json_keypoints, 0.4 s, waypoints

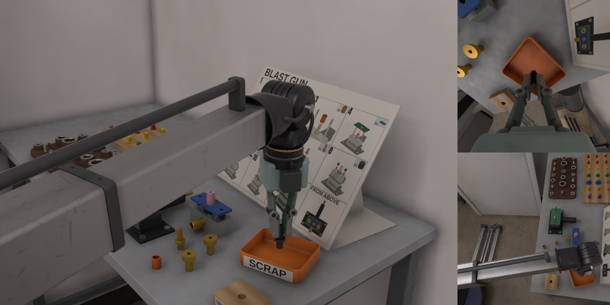R 999 221 72, 0 0 -100, 90 -43 0, 10. Camera 447 -315 522, 58 72 -37, 78 -63 1
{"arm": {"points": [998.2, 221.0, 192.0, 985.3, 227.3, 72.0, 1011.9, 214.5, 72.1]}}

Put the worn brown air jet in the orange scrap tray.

{"arm": {"points": [998.3, 221.0, 166.4, 989.7, 225.3, 46.4, 1007.7, 216.6, 46.4]}}
